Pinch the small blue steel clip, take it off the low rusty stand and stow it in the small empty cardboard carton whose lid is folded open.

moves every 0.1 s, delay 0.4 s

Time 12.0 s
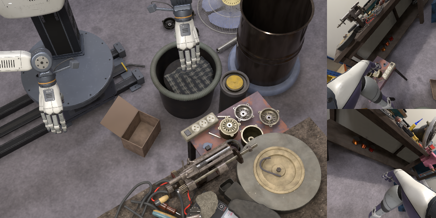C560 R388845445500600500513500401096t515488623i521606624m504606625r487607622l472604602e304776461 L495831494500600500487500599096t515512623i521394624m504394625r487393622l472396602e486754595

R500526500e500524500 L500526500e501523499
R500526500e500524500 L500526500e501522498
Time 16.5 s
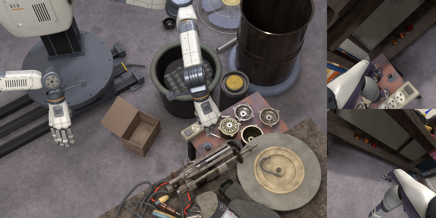C560 R388873445500600500513500401096t515488623i521606624m504606625r487607622l472604602e304804461 L513874437499600501456499590026t515482624i515425625m506456574r490460566l479461559e492823541

hold
L500500500
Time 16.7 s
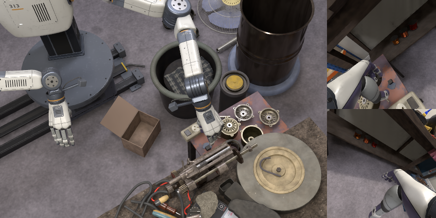C560 R388873445500600500513500401096t515488623i521606624m504606625r487607622l472604602e304804461 L515877432499600501453499588027t515482624i515424625m506456574r490460566l478461560e490825535

hold
L500502500500499500500t500494500i500505500
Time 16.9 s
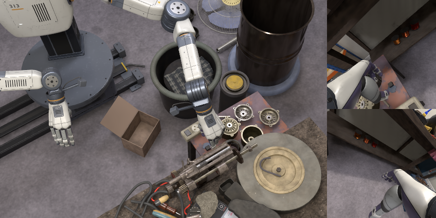C560 R388873445500600500513500401096t515488623i521606624m504606625r487607622l472604602e304804461 L515878431500600500453500588027t515482624i515424625m506456574r490460566l478461560e490826534

L501509499500496500500
L501517498500494500500t500494500
L501524499501494500500t500498500
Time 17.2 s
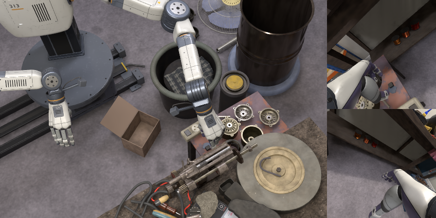C560 R388873445500600500513500401096t515488623i521606624m504606625r487607622l472604602e304804461 L515878431500600500453500588027t515482624i515424625m506456574r490460566l478461560e490826534

L501524499501496499500t501487497i502513497m500500498r500500498l501500499
L500520500500497499500t500497499i500504499m500500499r500500499l501500500
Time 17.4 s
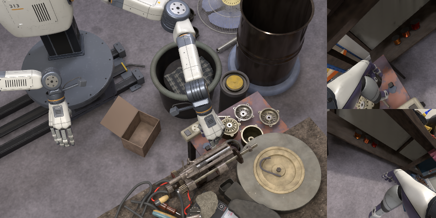C560 R388873445500600500513500401096t515488623i521606624m504606625r487607622l472604602e304804461 L515878431500600500452500588024t515480624i515426625m506456574r490460566l478461560e490826534

L500514500t501485496i501515496m500500498r500500498l500500498
L500511500t500506502i499495502m500500501r500500501l500500501
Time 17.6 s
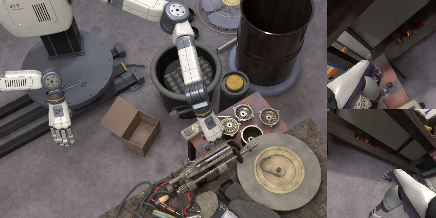C560 R388873445500600500513500401096t515488623i521606624m504606625r487607622l472604602e304804461 L515883430500600500447500585019t515476624i515428625m506456574r490460566l478461560e489828533

L500509500
Lt499510502m500500502
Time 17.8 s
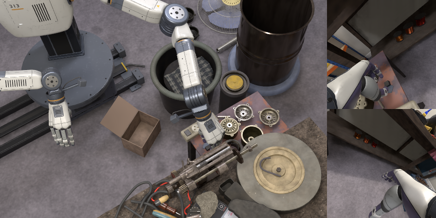C560 R388873445500600500513500401096t515488623i521606624m504606625r487607622l472604602e304804461 L516887430500600501446500584010t515471623i516435624m506457573r490460566l479461559e488829532

hold
hold
